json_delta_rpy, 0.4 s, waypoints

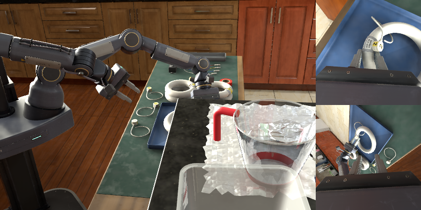R 418 363 244, 3 68 -73, -20 -71 -68, 34. L 447 693 32, 56 -29 -77, -42 -91 3, 33. Camera 1408 -173 824, -73 47 -49, 57 82 -6

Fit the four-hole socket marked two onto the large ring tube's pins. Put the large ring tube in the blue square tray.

{"right": {"position": {"x": 0.0, "y": 0.4, "z": -0.3}}, "left": {"position": {"x": 0.0, "y": -0.3, "z": -2.6}, "rotation": {"roll": -0.2, "pitch": 0.1, "yaw": 0.0}, "grip": 0.00}}
